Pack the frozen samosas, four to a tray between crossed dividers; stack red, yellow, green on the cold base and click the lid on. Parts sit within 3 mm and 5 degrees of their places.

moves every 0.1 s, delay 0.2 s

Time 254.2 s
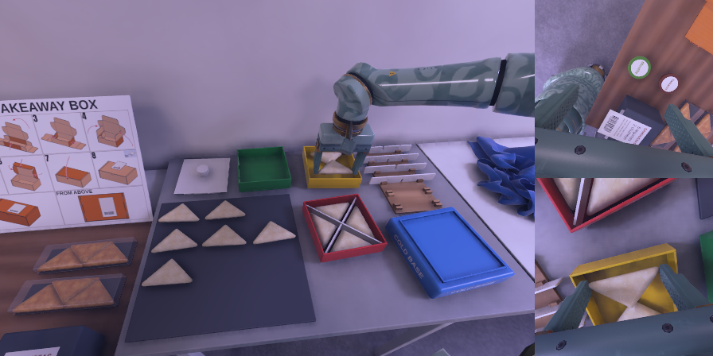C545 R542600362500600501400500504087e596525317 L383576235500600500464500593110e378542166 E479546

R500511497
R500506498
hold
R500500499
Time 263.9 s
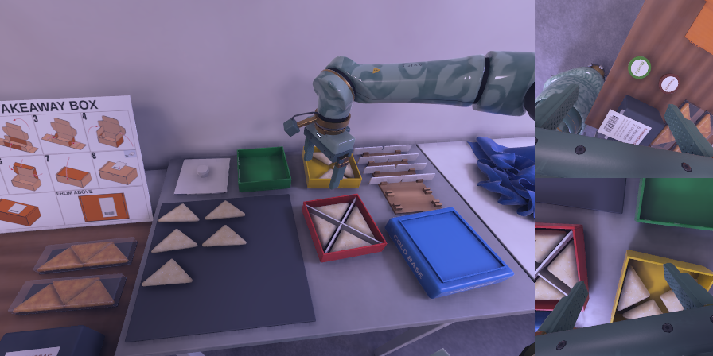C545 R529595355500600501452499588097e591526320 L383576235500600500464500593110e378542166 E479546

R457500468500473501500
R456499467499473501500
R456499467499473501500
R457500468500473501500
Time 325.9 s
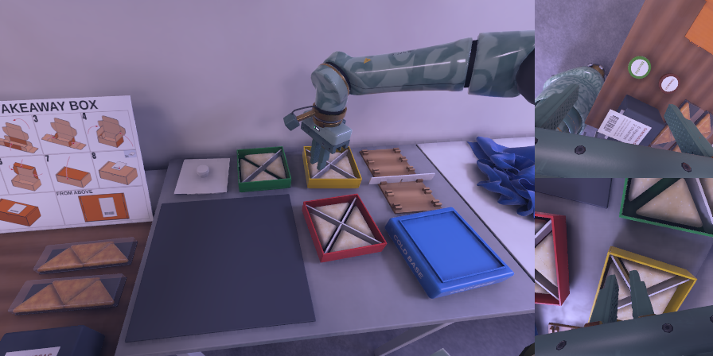C545 R534595364500600501451499587016e586520321 L383576235500600500464500593110e378542166 E479546

R557500497500515500500
R558500497500515499500
R555502497500514499500
R550503498500513499500e526515477
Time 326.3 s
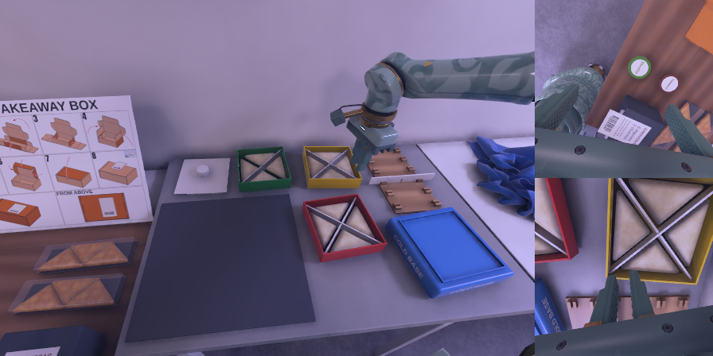C545 R559596363499600501473499596016e604522312 L383576235500600500464500593110e378542166 E479546

R538504499500509499500e517515485
R525504499499506499500e509507491
R512502499
hold
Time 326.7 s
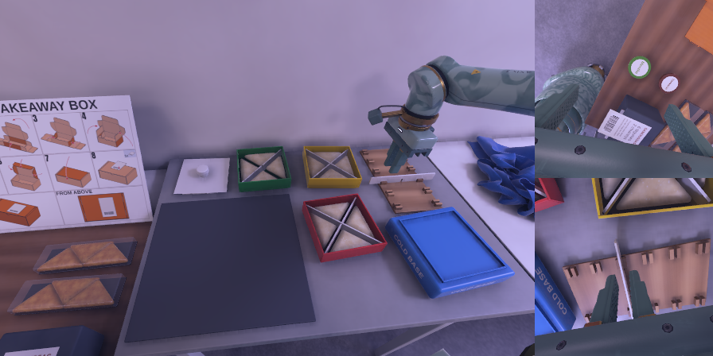C545 R578597362499600501489499599016e615527302 L383575235500600500464500593110e378542166 E479546

hold
R500500500
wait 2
R498506499501501500500
R497513499
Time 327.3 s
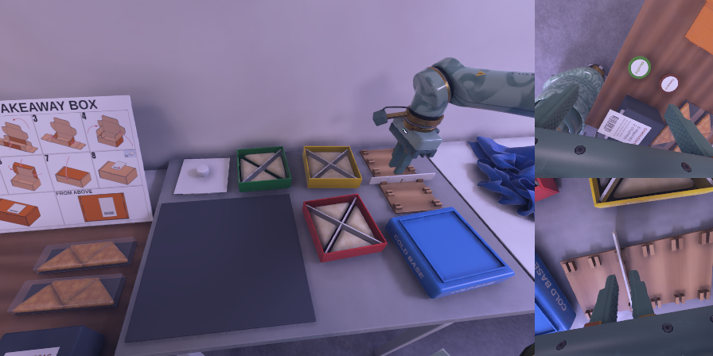C545 R580597362500600500490500600016e616528301 L383576235500600500464500593110e378542166 E479546

R498515499
R499513499
R500507500
R500502500
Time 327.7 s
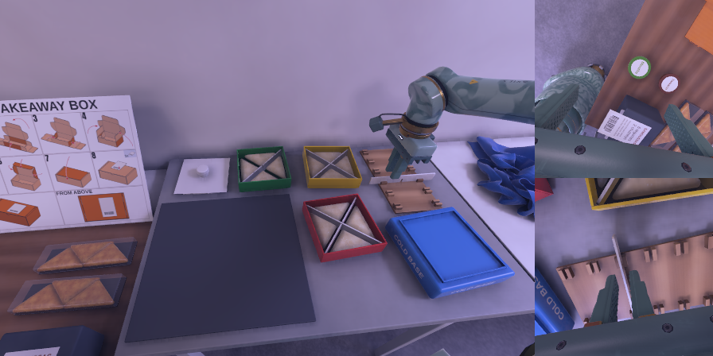C545 R579602362500600501491499600016e615529302 L383576235500600500464500593110e378542166 E479546

hold
hold
R500499499500500500484
hold
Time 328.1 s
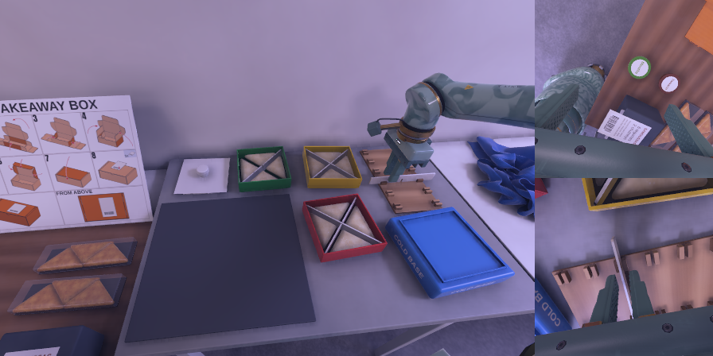C545 R579604362500600501491499600016e615530302 L383576235500600500464500593110e378542166 E479546

hold
hold
R500498500
R500489500
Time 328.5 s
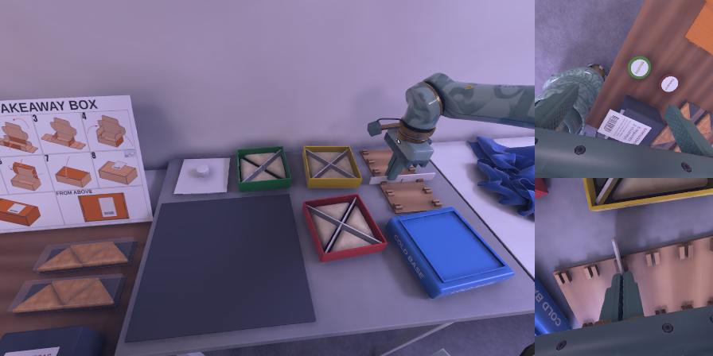C545 R579604362500600501491499600002e615530302 L383576235500600500464500593110e378542166 E479546

R499479500500502500500
R492475500500512500500
R484476501500524500500
R476484501500535500500
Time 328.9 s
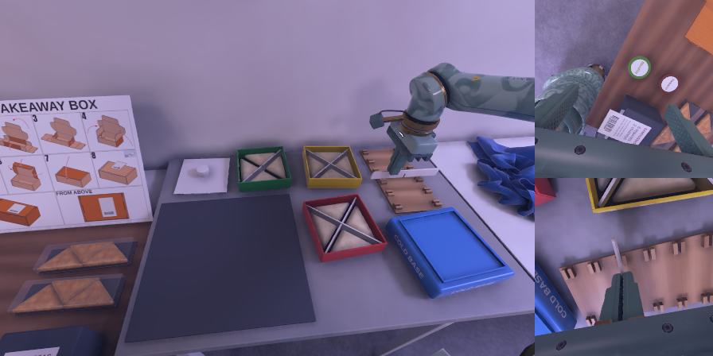C545 R578598362500600501495499600002e616529301 L383576235500600500464500593110e378542166 E479546

R471493501500543500500
R468498501500546500500e484494515
R468499502500547500500e483496515
R468498502500547500500e482498515
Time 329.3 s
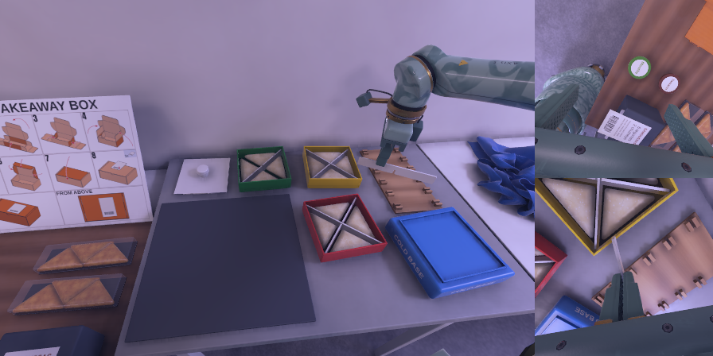C545 R567592362500600501549499587002e612527305 L383576235500600500464500593110e378542166 E479546

R469499501500547500500e483501514
R469499501501547500500
R469499501501547500500
R468498501500547500500
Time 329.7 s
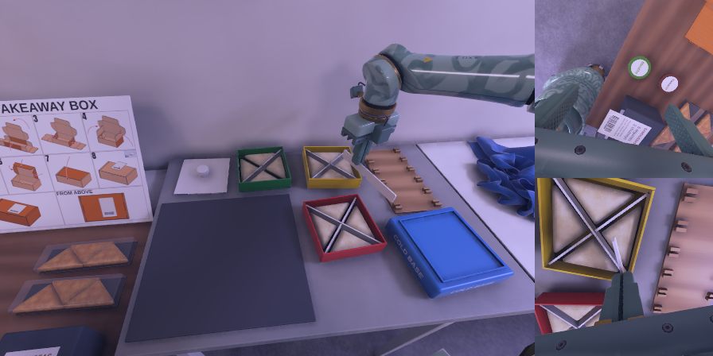C545 R553592363501600500594499533002e604525312 L383576235500600500464500593110e378542166 E479546

R468499501500547500500
R468499501500547500500
R469498501501547500500
R469498501501547500500
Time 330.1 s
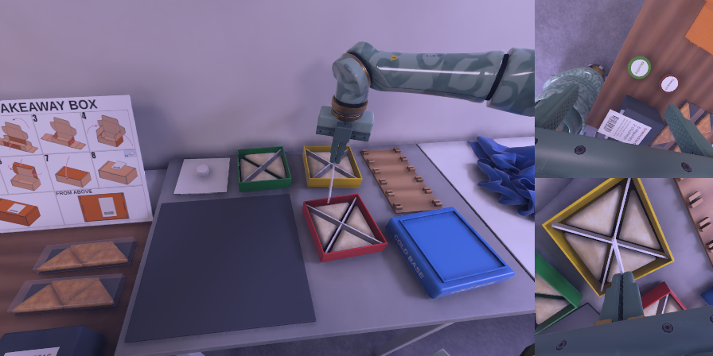C545 R539591364501600500593499463002e595527318 L383575235500600500464500593110e378542166 E479546

R469499501500547500500
R469499501500547500500e476503509
R469499502500546500500e475502508
R468499501501547500500
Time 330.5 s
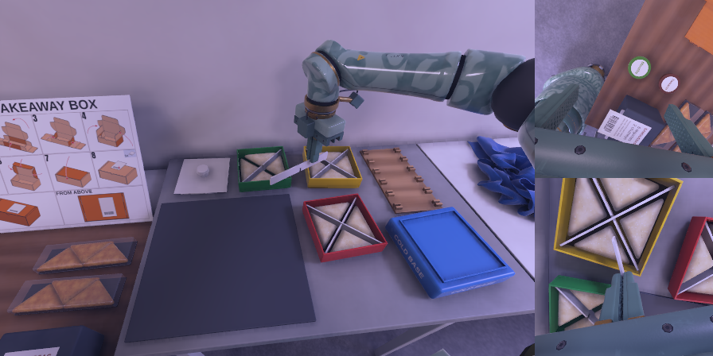C545 R525591364501600499545499411002e585529323 L383575235500600500464500593110e378542166 E479546

R469500501501547500500
R470502501500545500500
R473504501500541500500
R479505501501532500500
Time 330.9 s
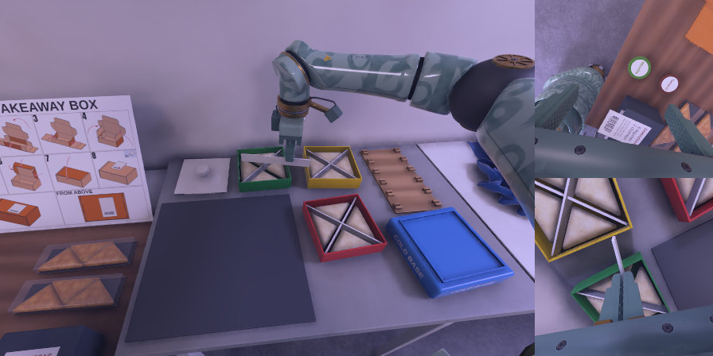C545 R511591365501600499476499403002e573531326 L383576235500600500464500593110e378542166 E479546

R486504500501521500500
R493502500500510501500
hold
hold
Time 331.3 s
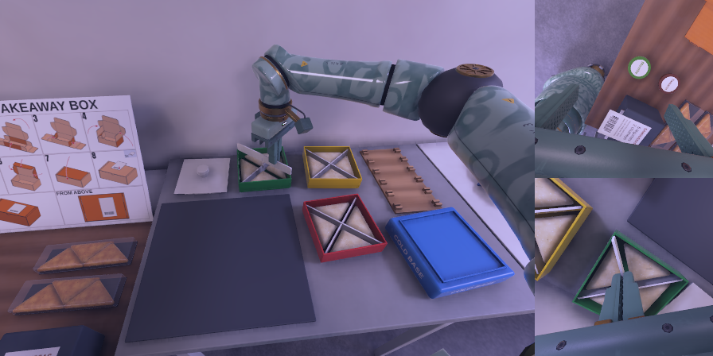C545 R503593366500600499438500421002e565535328 L383576235500600500464500593110e378542166 E479546

hold
R501503500501500500500
R501507501502500500500
R501509501
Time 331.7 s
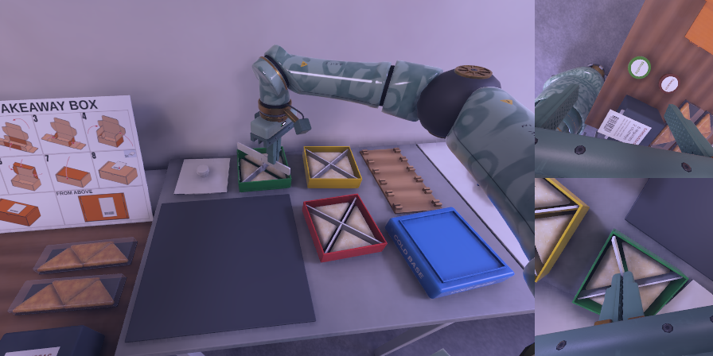C545 R503593366499600499438499422002e564535328 L383576235500600500464500593110e378542166 E479546

R500511500
R500511499
R500511499
R501511500
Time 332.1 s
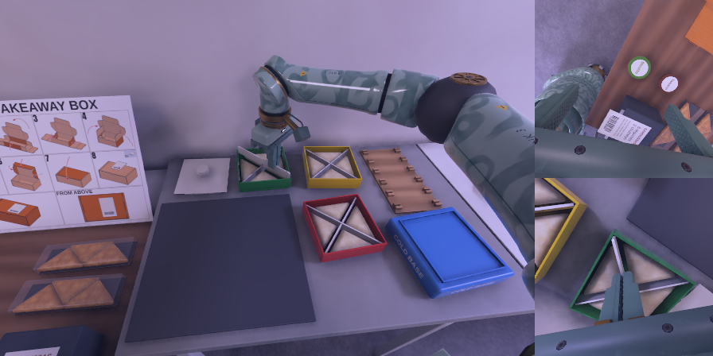C545 R503598366500600501438500422002e565537328 L383576235500600500464500593110e378542166 E479546

R501510500
R500505500
hold
R500500499
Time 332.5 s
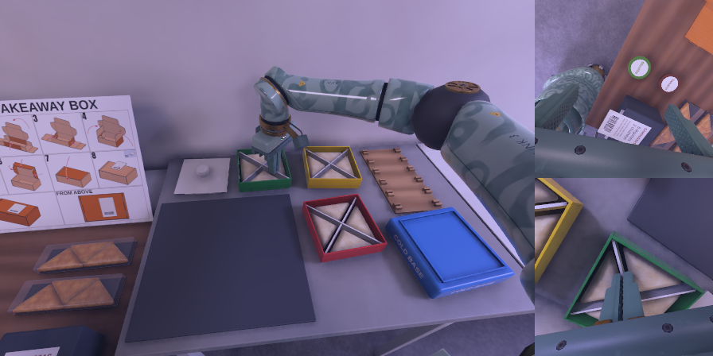C545 R503603366500600501438500422002e564540327 L383576235500600500464500593110e378542166 E479546

hold
R500500500500500500510
R500499500500500500508
hold
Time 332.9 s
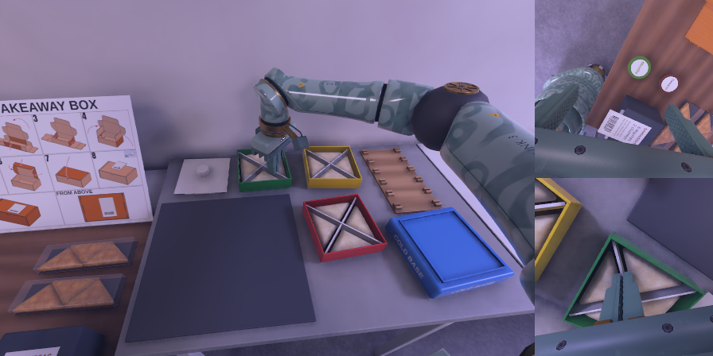C545 R503603366500600501438500422003e564540327 L383576235500600500464500593110e378542166 E479546

hold
R501498500
R501490500
R502481498500498500506
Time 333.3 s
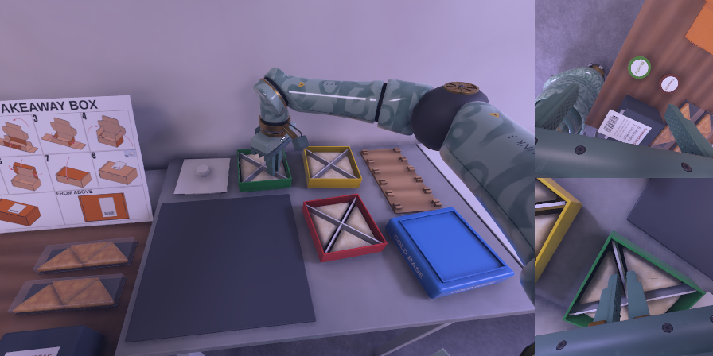C545 R503603366500600501438500422010e564540327 L383576235500600500464500593110e378542166 E479546

R512481491500484500500
R524486485500469501500
R531492481499460501500
R533497478499456500500
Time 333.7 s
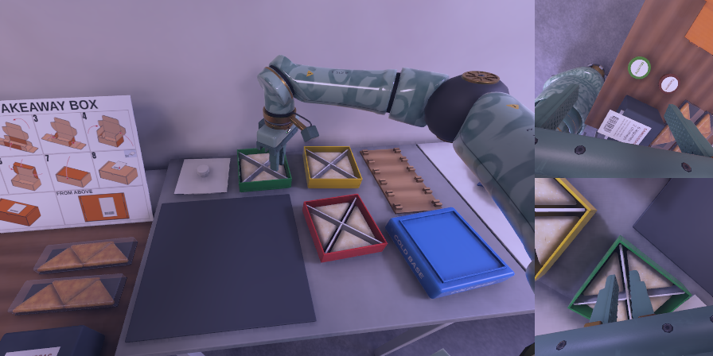C545 R507596364499600501452501412016e568537327 L383576235500600500464500593110e378542166 E479546

R533499478500455499500
R533499478499456499500
R533499478499456500500
R534499478499455500500
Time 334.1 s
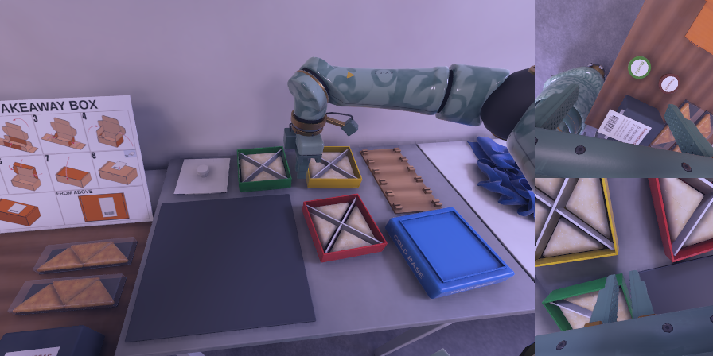C545 R521595355499600501515501401016e584533323 L383576235500600500464500593110e378542166 E479546

R534499478499455500500
R533499478499456500500
R534499478500456500500e530494478
R534499478500456500500e529494476
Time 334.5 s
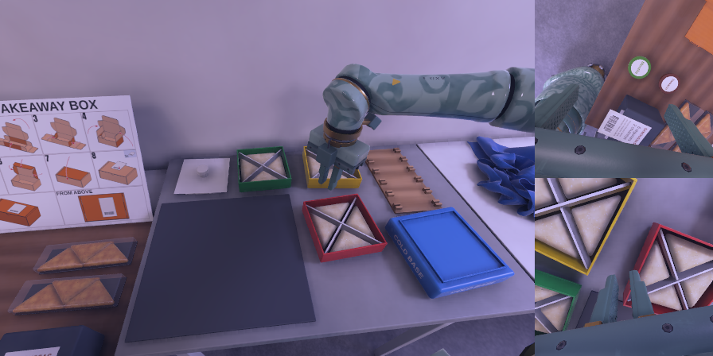C545 R535595345499600500574500433016e599531316 L383576235500600500464500593110e378542166 E479546

R532501479500458500500
R529503481500461499500
R522504485499470499500
R514503491499481500500
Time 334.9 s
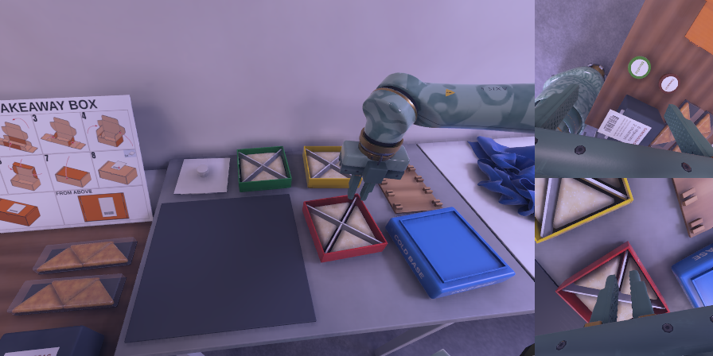C545 R550595336499600500600501491016e612529305 L383575235500600500464500593110e378542166 E479546

R507502495500491500500
R502500498500497500500
hold
hold
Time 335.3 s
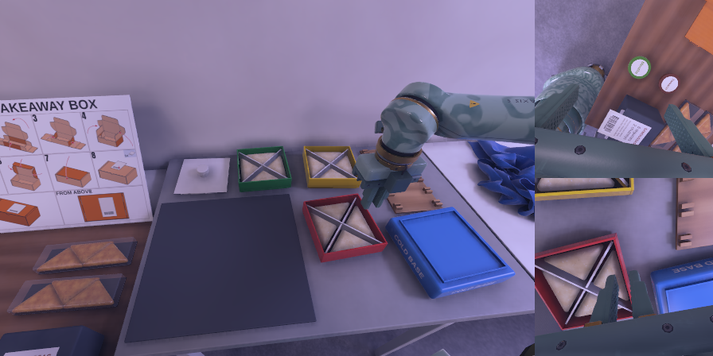C545 R555596333500600500599500517016e618530299 L383575235500600500464500593110e378542166 E479546

hold
R501500500
R501504500
R500512499501500499500
R500515499
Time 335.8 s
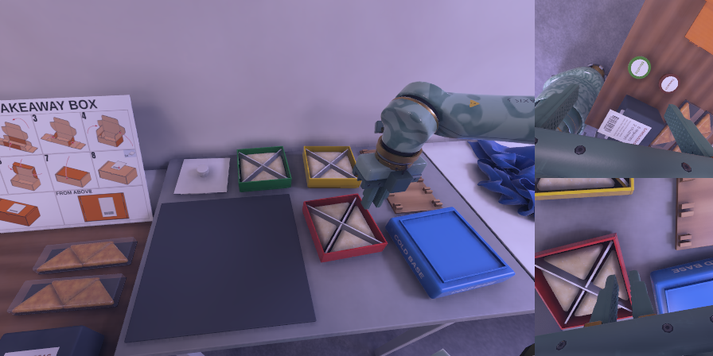C545 R555596333500600499599500517016e618530299 L383575235500600500464500593110e378542166 E479546

R500514499
R500510499
hold
hold
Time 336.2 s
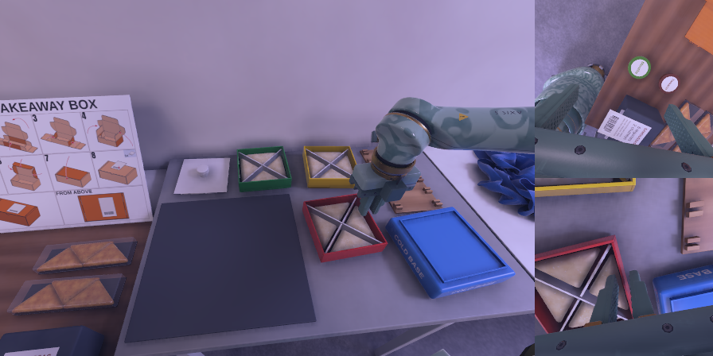C545 R555602332501600500599499517016e617532300 L383575235500600500464500593110e378542166 E479546

hold
R501500500500500501484
hold
hold
hold
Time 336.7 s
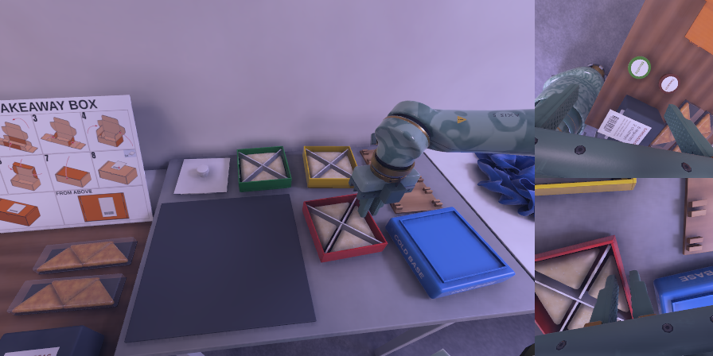C545 R555603332500600500599500517007e618532300 L383575235500600500464500593110e378542166 E479546

R500497499
R499493499
R499489500500500501500
R500487500499500502500
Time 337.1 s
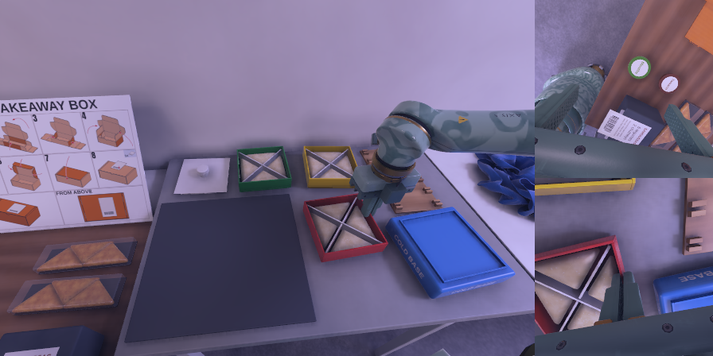C545 R555603332500600500599500517002e618532299 L383575235500600500464500593110e378542166 E479546

R501487499499500502500
R502487498499500502500
R503487498
R504488498
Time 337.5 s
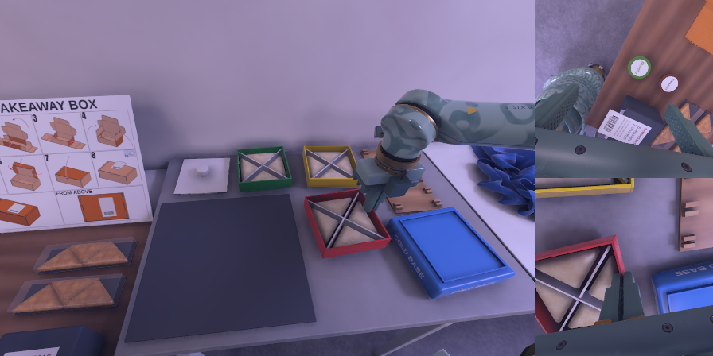C545 R555598332499600500599501517002e619531298 L383575235500600500464500593110e378542166 E479546

R506489498500500501500
R507489497
R508490497
R509491496
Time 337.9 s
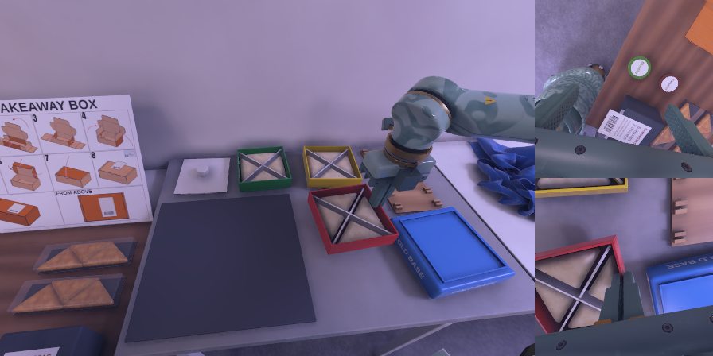C545 R557593332497600499598503517002e621531295 L383575235500600500464500593110e378542166 E479546

R511492496
R513493495
R515495495
R515496495
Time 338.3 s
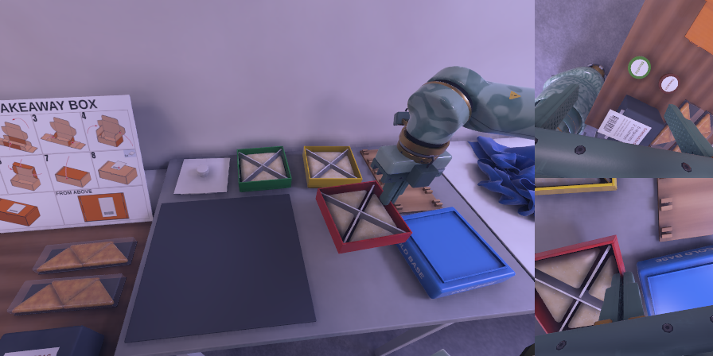C545 R561590330497600499598503517002e624532291 L383575235500600500464500593110e378542166 E479546

R515497494
R515498494
R515498494499499500500
R515498495
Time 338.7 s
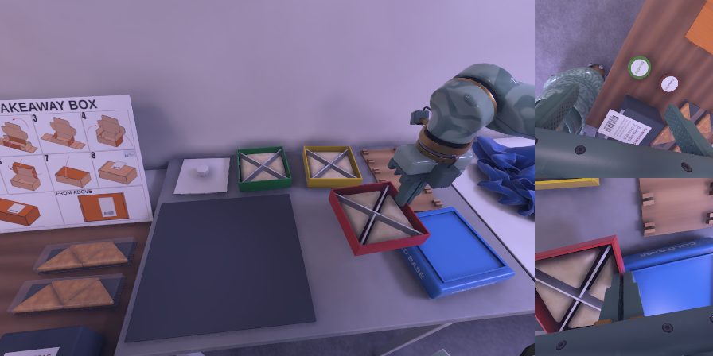C545 R568588328497600499598503517002e627533284 L383575235500600500464500593110e378542166 E479546

R515499495
R514499494
R514499494
R514499495
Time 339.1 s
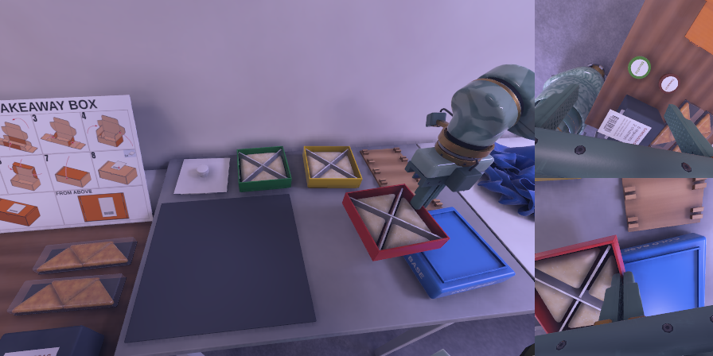C545 R575588326497600499598503518002e630535278 L383575235500600500464500593110e378542166 E479546

R514499495
R515499494e503507484
R515499494e504508484
R514499495
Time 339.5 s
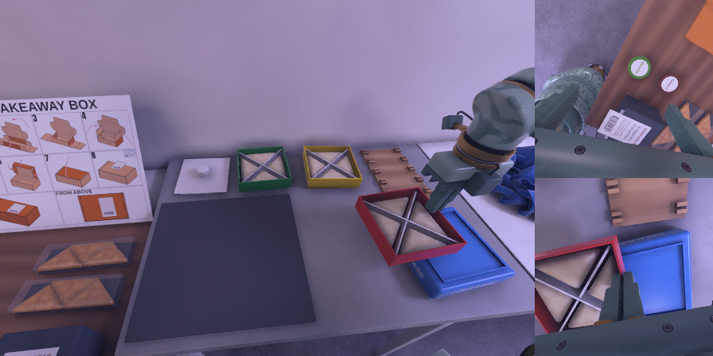C545 R581588323497600499598503518002e632537271 L383575235500600500464500593110e378542166 E479546

R514499495
R514499495
R515499494
R515499494
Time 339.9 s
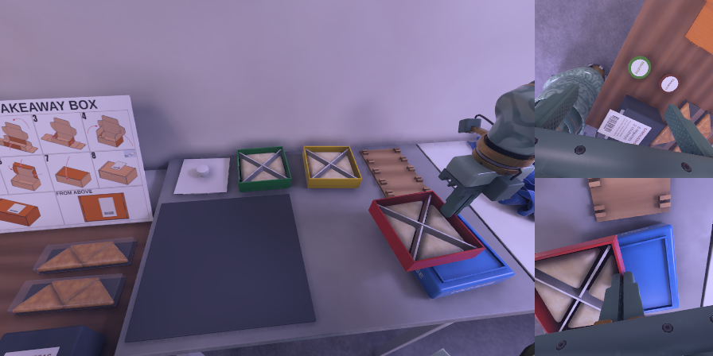C545 R587588321497600499598503518002e634540265 L383576235500600500464500593110e378542166 E479546

R515499494
R516499495
R516499494500499501500
R515499494
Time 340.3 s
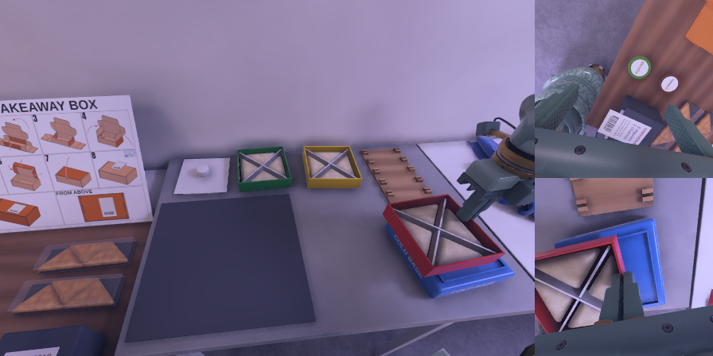C545 R594588319497600499598503518002e635541259 L383576235500600500464500593110e378542166 E479546

R513499495500500500500
R510499497e500503494
R506499498
hold
